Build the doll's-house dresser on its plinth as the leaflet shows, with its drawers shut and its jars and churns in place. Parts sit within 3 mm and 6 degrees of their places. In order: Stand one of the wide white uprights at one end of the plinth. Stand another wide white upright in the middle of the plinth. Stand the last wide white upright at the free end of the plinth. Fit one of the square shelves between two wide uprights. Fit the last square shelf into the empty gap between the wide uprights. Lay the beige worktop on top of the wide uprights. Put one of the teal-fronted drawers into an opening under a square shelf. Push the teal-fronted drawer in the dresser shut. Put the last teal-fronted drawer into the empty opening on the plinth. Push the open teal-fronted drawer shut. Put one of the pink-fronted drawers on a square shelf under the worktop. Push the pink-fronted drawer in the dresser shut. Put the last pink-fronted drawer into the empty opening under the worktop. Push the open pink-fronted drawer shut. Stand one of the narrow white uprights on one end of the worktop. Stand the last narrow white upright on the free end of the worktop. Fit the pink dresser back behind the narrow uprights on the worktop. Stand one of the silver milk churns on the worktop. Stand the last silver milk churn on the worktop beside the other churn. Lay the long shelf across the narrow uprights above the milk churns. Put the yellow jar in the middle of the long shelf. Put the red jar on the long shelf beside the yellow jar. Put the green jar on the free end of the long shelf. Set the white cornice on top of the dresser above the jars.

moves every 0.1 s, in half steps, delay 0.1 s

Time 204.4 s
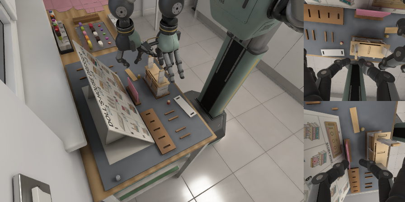C554 R487623383509600505589490545020t500479645i523603629m500517646r477601631e502529451 L521618379501600496450504586016t500517645i523400631m500484647r477402633e570519335

R502568461500500500500t500501500i500499500m500498500 L537496436501440503500i500498498r500496497e547508448
R501552480500500500500t500504499i500498501m500495498r500503497 L545498422501424503500e561510439
R500526496t500501501i500502498m500502501r500505496 L549498413502418501500e571500444
R501506503t500502499m500497499 L548498415502418501500e574498452
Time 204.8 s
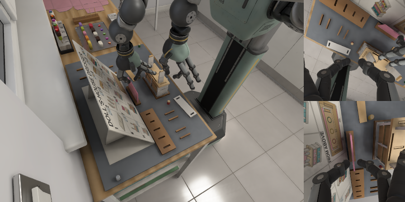C554 R488636375510599505588489545012t500482644i523598633m500512645r477597634e505540439 L529617364501600497415502553016t500517645i523398629m500484647r477398629e580520323

R502498505t500499501m500504502 L549496417499418502500e574508452
Ri500503498 L550496416500418500500e574520452
Rt500499501r500502498 L546498414502420501500e574524457
Ri500504496 L545498417502422501500
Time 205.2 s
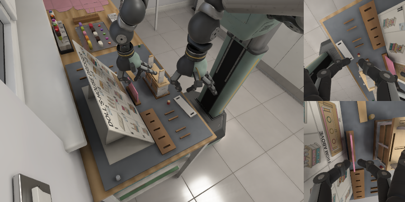C554 R488637375509599505589490545015t500482645i523600632m500515646r477601630e505541439 L539617345501600499400501494016t500517645i523398629m500484647r477397629e598522312

Ri500503497 L536498438500438500500
Ri500502498r500502498 L525498459498458499500
L513498480498478499500
Rr500503497
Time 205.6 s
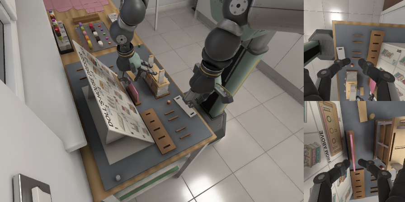C554 R488637375509599505589490545016t500482645i523602629m500515647r477601631e505541439 L546617332500600500411500454016t500517645i523398629m500484647r477397629e611527306

L501498503
hold
L501498503500500500500
hold
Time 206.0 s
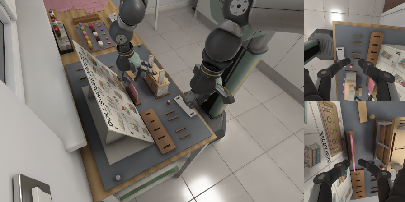C554 R487637375509599505589489545016t500482645i523602629m500515647r477601631e505541439 L546617332501600499411500454016t500517645i523398629m500484647r477397629e612527305

hold
R502498505
hold
hold
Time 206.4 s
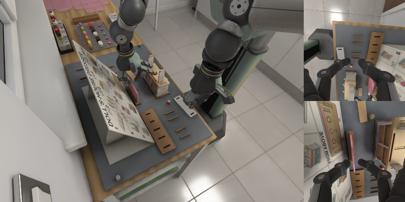C554 R488637375509599505589490545016t500482645i523602629m500515647r477601631e505541439 L546617332501600500412501453016t500517645i523398629m500484647r477397629e612527305

hold
R503512504e503504495 L503498504
R502528505
R502534505
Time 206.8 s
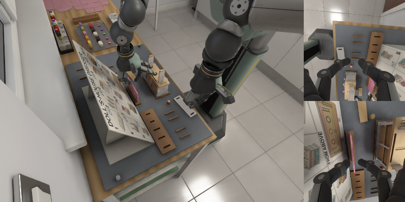C554 R488639375509599505589489545016t500482645i523602629m500515647r477601631e505541439 L547617332501600500411500453016t500517645i523398629m500484647r477397629e612527305

R501532503
R501526503499502502500
R502520505
hold
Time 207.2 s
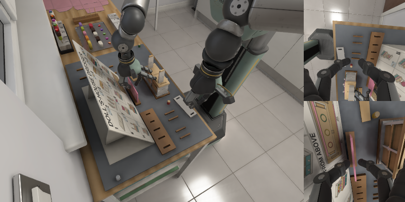C554 R488645375509599505589490545016t500482645i523602629m500515647r477601631e504545438 L546617332501600500411501453016t500517645i523398629m500484647r477397629e612527305

R501500503
hold
hold
Rt500502500m500498500r500502498
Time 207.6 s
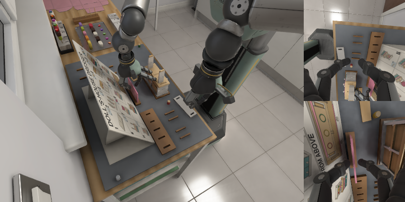C554 R488646375509600505589490545016t500482645i523602629m500515647r477601631e504545439 L547617332501600500411500453016t500517645i523398629m500484647r477397629e612527305

Rt500505500m500495500
Rt500505500
Rt500505500m500495500
Rt500505500m500495500
Rt500505500m500495500
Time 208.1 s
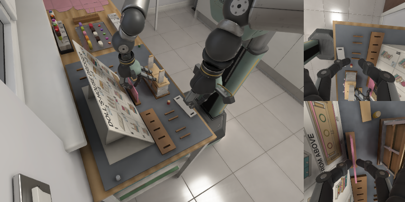C554 R488646375509600505589490545006t500487645i523602629m500511647r477600632e504545439 L547617332501600500411500453016t500517645i523398629m500484647r477397629e612527305

Rt500505500m500495500
Rt500501500m500499500
Rt500504498i500499501m500493497r500502498
Rt500507496i500494505m500487493r500499501
Rt500510495m500483491r500495504
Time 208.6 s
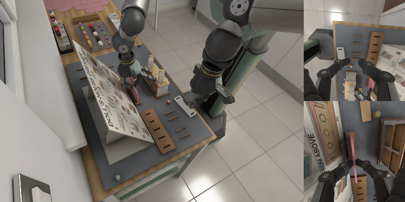C554 R488646375509600505589490545000t500490645i523602629m500508647r477599632e504545439 L547617332501600500411500453016t500517645i523398629m500484647r477397629e612527305

Ri500494505r500493505
Rt500510495i500494505r500493505
Ri500494505r500493505
Ri500493505r500493504
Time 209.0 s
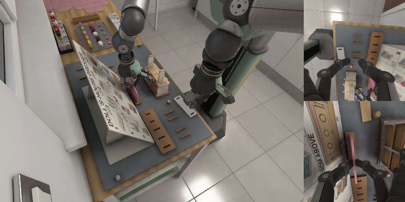C554 R488646375509600505589490545000t500491644i523595635m500507646r477592637e504545439 L547617332501600500411501453016t500517645i523398629m500484647r477397629e612527305

R501496503t500510496i500493504r500493504
R500484504
R499466506i500495503r500494503
R495444511i500493504r500494503
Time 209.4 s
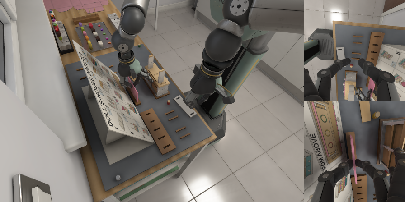C554 R487644375509600504589490545000t500491645i523587640m500507646r477585642e504545439 L546617332501600500411501453016t500517645i523398629m500484647r477397629e612527305

R494434517
R507436522r500496502
R530450529
R555458533i500498501r500498501
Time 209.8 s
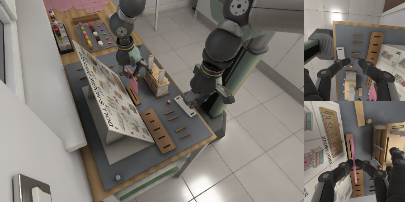C554 R488631379509600504589490545000t500491645i523581644m500507646r477579645e504537443 L547617332501600500411501453016t500517645i523398629m500484647r477397629e612527305

R575460538501498498500
R577464539
R568474535e494480529
R550492526e495490518
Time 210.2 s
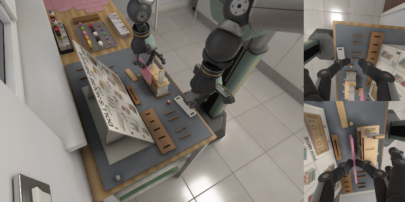C554 R503623386509600504588490546000t500491645i523580645m500507646r477578645e501530453 L547617332501600500411500453016t500517645i523398629m500484647r477397629e612527305

R534506517
R517508511
hold
hold
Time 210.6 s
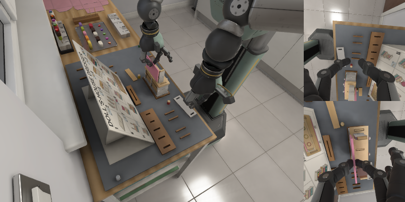C554 R509624389509599505588490545000t500491645i523580645m500507646r477578645e500529456 L546617332501600500411501453016t500517645i523398629m500484647r477397629e612527305

hold
R504504505
R508508506501500498500
R506510505
R503510504
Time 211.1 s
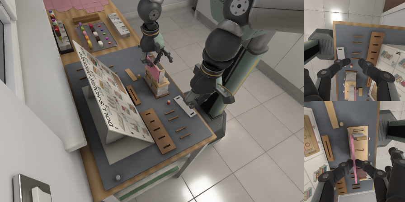C554 R509625389510599505588489545000t500491645i523580645m500507646r477578645e499529456 L547617332501600500411500453016t500517645i523398629m500484647r477397629e612527305

R503512504
R503510504
R501506503
hold
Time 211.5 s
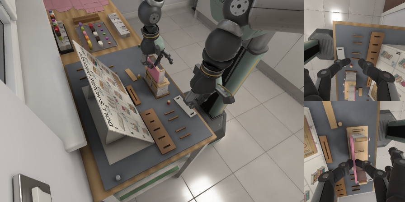C554 R510628389510599505588489545000t500491645i523580645m500507646r477578645e499531456 L547617332501600500411501453016t500517645i523398629m500484647r477397629e612527305

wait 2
Rt500505498m500492497
Rt500499500m500499500
Rm500501500
Rt500499500
Rt500499500m500501500
Rt500499500
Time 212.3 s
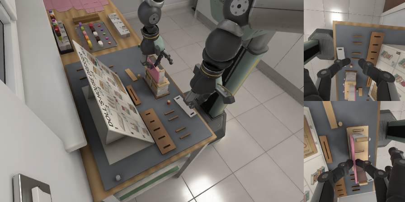C554 R510628389510599505588489545002t500489645i523580645m500509647r477578645e499531456 L547617332501600500411501453016t500517645i523398629m500484647r477397629e612527305

Rt500495500i500501499m500505500r500502499
Rt500491500i500512493m500510499r500513493
Rt500488500i500516490m500512500r500518489
Rt500491500i500516490m500509500r500518488
Ri500513491r500512491
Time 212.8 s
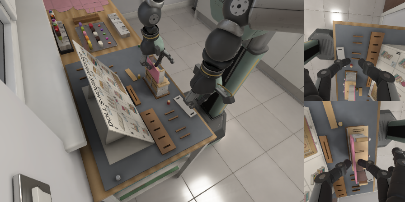C554 R510628389510599505588489545016t500482645i523588640m500516646r477588640e499531456 L547617332501600500411501453016t500517645i523398629m500484647r477397629e612527305

Ri500509493r500509493
R501488503
R501470503i500502498
R500456504i500502498e513466505
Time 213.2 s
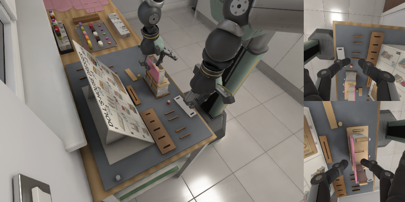C554 R510627389510599505588489545027t500477645i523601631m500521647r477601630e499531456 L546617332501600500411501453016t500517645i523398629m500484647r477397629e612527305

R500452504e519458503
R489460512499504502500i500503497e513462514
R469476529498510504500
R445484546497518505500
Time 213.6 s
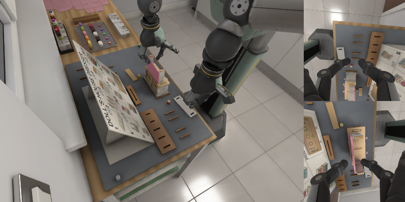C554 R509618390509599505589489544027t500477645i523600631m500521647r477602629e502523458 L547617332501600500411500453016t500517645i523398629m500484647r477397629e612527305

R424486560496524507500
R413490568495528509500
R412496572495532511500
R414508571495534511500
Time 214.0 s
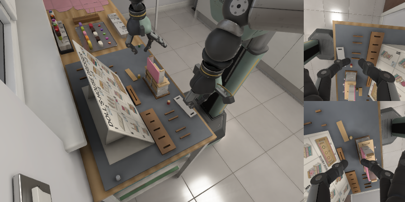C554 R493616402505600501596495529027t500477645i523601631m500521647r477602629e498522472 L546617332501600500411501454016t500517645i523398629m500484647r477397629e612527305

R413520568493536510500e486518567
R412532563490540511500e484528562
R411538555490542511500e481542555
R412544549488544510500
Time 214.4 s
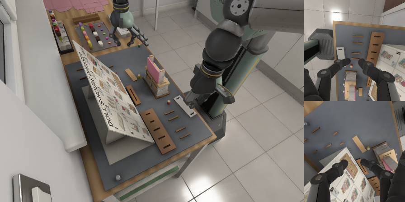C554 R474620416497600495600503502027t500477645i523601631m500521647r477602629e494526488 L547617332501600500411500453016t500517645i523398629m500484647r477397629e612527305

R411548542488548510500
R410550539486552509500
R410552535484552510500 L502498501
R410554535482550509500
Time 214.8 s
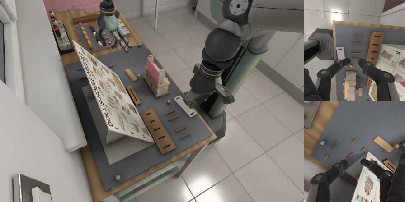C554 R453630425488599489594508466027t500477645i523601631m500521647r477602629e491536497 L546617332501600500411500453016t500517645i523398629m500484647r477397629e612527305

R409554537481550506500
R412550536481548506500
R417548531481546506500
R436542524482536504500
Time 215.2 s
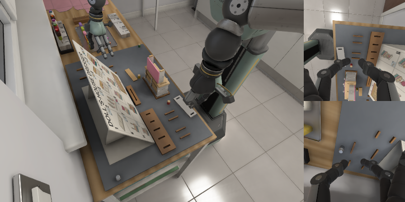C554 R433642432478596482574504433027t500477645i523601631m500521647r477602629e489547503 L546617332501600500411500453016t500517645i523398629m500484647r477397629e612527305

R464536513489520503500
R486526506496508503500e497516492
Re498504490
hold
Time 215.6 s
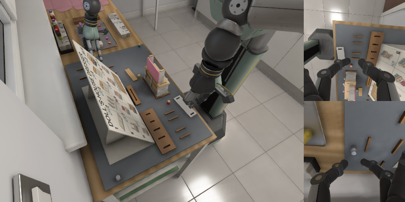C554 R423650436473594479560499420027t500477645i523601631m500521647r477602629e488554503 L546617332501600500411500453016t500517645i523398629m500484647r477397629e612527305

hold
hold
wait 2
R503498499
hold
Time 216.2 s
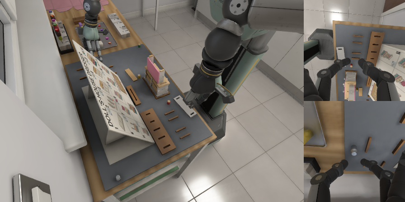C554 R423651436473594479560500420027t500477645i523601631m500521647r477602629e488554503 L546617332501600500411500453016t500517645i523398629m500484647r477397629e612527305

R503498499
hold
hold
R502518501498500499500
R502536501
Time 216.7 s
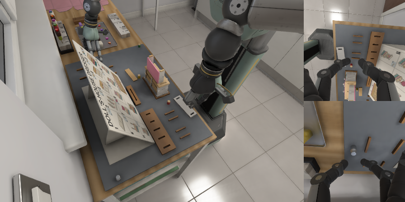C554 R423651435473594479560500420027t500477645i523601631m500521647r477602629e488554503 L546617332501600500411501453016t500517645i523398629m500484647r477397629e612527305

R504538502
R502526501
R502514501
hold
